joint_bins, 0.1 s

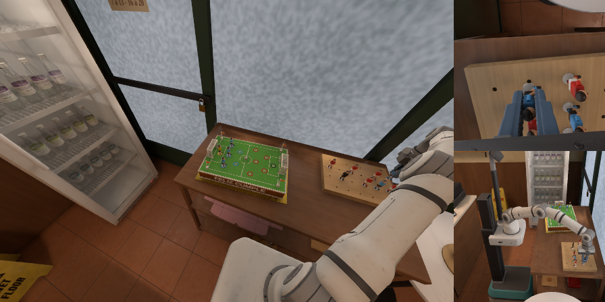R joints 32 60 47 0 74 56, 678 -390 92, 0 0 -100, -100 -3 0, 12. Torso joints 527. Base. Camera -2 180 679, 64 26 -72, 38 -92 0

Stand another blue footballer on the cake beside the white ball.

127 124 123 128 137 129 21 128 128 128 128
